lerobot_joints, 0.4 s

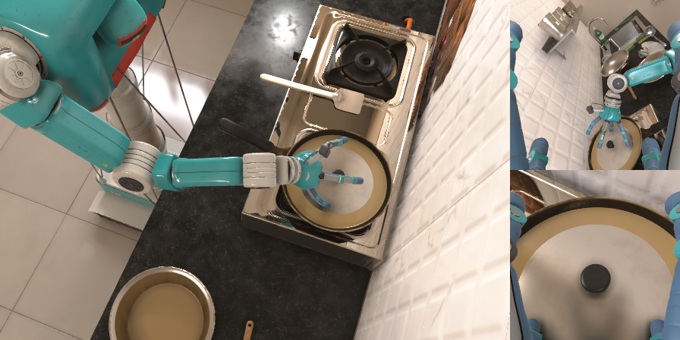R joints 41 5 0 76 -148 59 -69, 674 -120 233, 71 50 -50, 11 -78 -62, 126, tips 0 -71 124, 71 0 123, 0 84 116, -84 0 117. L joints 49 41 5 110 -65 73 -108, 411 156 582, 6 -100 -7, -100 -6 5, 126, tips 0 73 123, 73 0 123, 0 -73 123, -73 0 123. Torso joints 586. Camera 633 -595 1220, -12 38 -92, 94 35 2
{"right_j1.pos": 40.5, "right_j2.pos": 4.6, "right_j3.pos": 0.0, "right_j4.pos": 76.2, "right_j5.pos": -147.7, "right_j6.pos": 58.9, "right_j7.pos": -69.5, "right_grip.pos": 100, "right_thumb_x.pos": 0.0, "right_thumb_y.pos": -71.2, "right_thumb_z.pos": 123.6, "right_index_x.pos": 71.1, "right_index_y.pos": 0.0, "right_index_z.pos": 123.3, "right_middle_x.pos": 0.0, "right_middle_y.pos": 84.2, "right_middle_z.pos": 116.3, "right_ring_x.pos": -84.5, "right_ring_y.pos": 0.0, "right_ring_z.pos": 117.5, "left_j1.pos": 49.2, "left_j2.pos": 40.8, "left_j3.pos": 4.9, "left_j4.pos": 109.8, "left_j5.pos": -64.6, "left_j6.pos": 72.9, "left_j7.pos": -107.9, "left_grip.pos": 100, "left_thumb_x.pos": 0.0, "left_thumb_y.pos": 72.7, "left_thumb_z.pos": 123.1, "left_index_x.pos": 72.8, "left_index_y.pos": 0.0, "left_index_z.pos": 123.1, "left_middle_x.pos": 0.0, "left_middle_y.pos": -72.8, "left_middle_z.pos": 123.1, "left_ring_x.pos": -72.8, "left_ring_y.pos": 0.0, "left_ring_z.pos": 123.1, "t1.pos": 586.3}

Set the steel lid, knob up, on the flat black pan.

{"right_j1.pos": 40.0, "right_j2.pos": 7.3, "right_j3.pos": 1.4, "right_j4.pos": 89.3, "right_j5.pos": -149.0, "right_j6.pos": 73.6, "right_j7.pos": -62.6, "right_grip.pos": 100, "right_thumb_x.pos": 0.0, "right_thumb_y.pos": -72.0, "right_thumb_z.pos": 123.5, "right_index_x.pos": 72.3, "right_index_y.pos": 0.0, "right_index_z.pos": 123.0, "right_middle_x.pos": 0.0, "right_middle_y.pos": 75.9, "right_middle_z.pos": 121.7, "right_ring_x.pos": -73.5, "right_ring_y.pos": 0.0, "right_ring_z.pos": 122.5, "left_j1.pos": 49.3, "left_j2.pos": 40.8, "left_j3.pos": 4.9, "left_j4.pos": 109.6, "left_j5.pos": -64.7, "left_j6.pos": 72.9, "left_j7.pos": -107.9, "left_grip.pos": 100, "left_thumb_x.pos": 0.0, "left_thumb_y.pos": 72.7, "left_thumb_z.pos": 123.1, "left_index_x.pos": 72.8, "left_index_y.pos": 0.0, "left_index_z.pos": 123.1, "left_middle_x.pos": 0.0, "left_middle_y.pos": -72.8, "left_middle_z.pos": 123.1, "left_ring_x.pos": -72.8, "left_ring_y.pos": 0.0, "left_ring_z.pos": 123.1, "t1.pos": 586.0}
